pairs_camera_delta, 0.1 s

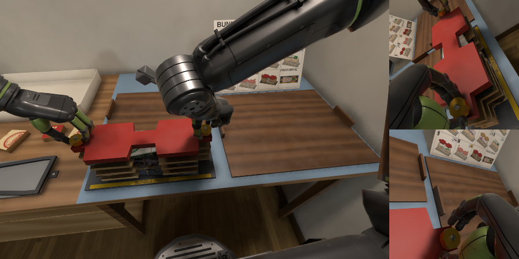R 29 -2 441, -1 66 75, 56 -62 55, 40, tips 15 19 124, 24 74 125, 6 74 125, -10 40 66, -21 39 60. L -299 21 421, 0 64 77, -96 22 -18, 22, tips 16 -28 124, 23 -67 125, 6 -62 125, -10 -43 56, -22 -42 51. Base. Head -10 49. Camera 494, 0 -65 -76

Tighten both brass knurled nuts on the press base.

R: position x=+0 y=+0 z=+1 rotation rx=-0.1 ry=+0.0 rz=+0.0 grip=+1 thumb thumb_x=+0 thumb_y=+0 thumb_z=+0 index index_x=+0 index_y=+1 index_z=+1 middle middle_x=+0 middle_y=+0 middle_z=+0 ring ring_x=+0 ring_y=+0 ring_z=+0 little little_x=+0 little_y=+0 little_z=+0 | L: position x=+0 y=+0 z=+0 rotation rx=-0.2 ry=+0.3 rz=+0.4 grip=-15 thumb thumb_x=-5 thumb_y=-30 thumb_z=-12 index index_x=-2 index_y=+18 index_z=-6 middle middle_x=-1 middle_y=+14 middle_z=-6 ring ring_x=-1 ring_y=+0 ring_z=+0 little little_x=+0 little_y=+0 little_z=+0 | base forward=+0 left=+0 turn_left=+0.0
